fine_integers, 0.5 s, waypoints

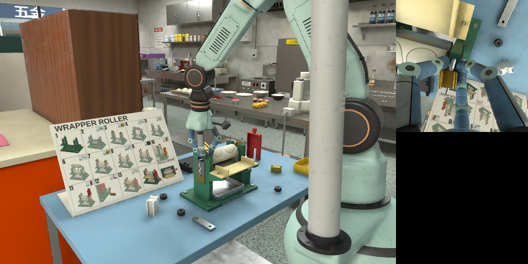R 397 92 176, 6 -8 -99, 26 96 -6, 11, tips 0 -30 146, 5 -4 144, -4 1 145. Base. Camera -286 672 501, 74 -61 -27, -64 -77 0
39651,9171,17583,4022,30397,-1114,1103,0,-3026,14573,511,-387,14429,-371,110,14478,0,0,0

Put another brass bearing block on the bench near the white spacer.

39626,9307,20337,3986,29711,-845,1764,0,-1872,14294,-786,-427,13822,829,-470,13786,-15,11,0
